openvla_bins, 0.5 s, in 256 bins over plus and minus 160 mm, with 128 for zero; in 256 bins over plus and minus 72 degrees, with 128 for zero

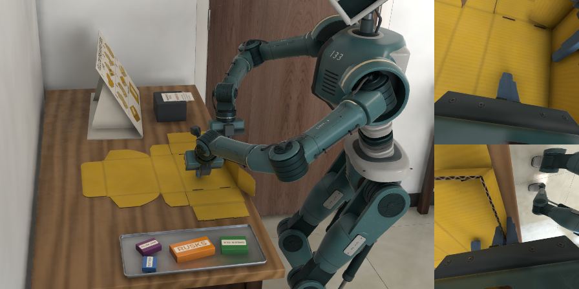R 30 38 1999, 1 97 26, 97 -7 22, 3. L -56 88 1923, -16 45 88, 98 -6 21, 0. Base. Camera 976, 4 -89 -46

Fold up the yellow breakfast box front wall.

128 131 130 128 128 128 0 168 83 72 114 128 125 1 128 128 128
